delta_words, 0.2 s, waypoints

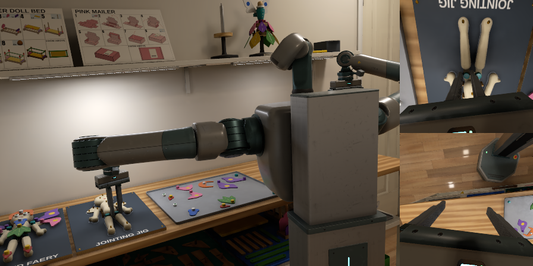R 647 245 1493, 0 100 0, -98 0 -19, 128. L -388 536 1290, 0 100 0, -81 0 -58, 23. Base. Camera 1356, -1 18 98, 100 8 0

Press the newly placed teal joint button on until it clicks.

R right 0 tipaway 0 L up 10 near 1 tipaway 0 B500500500
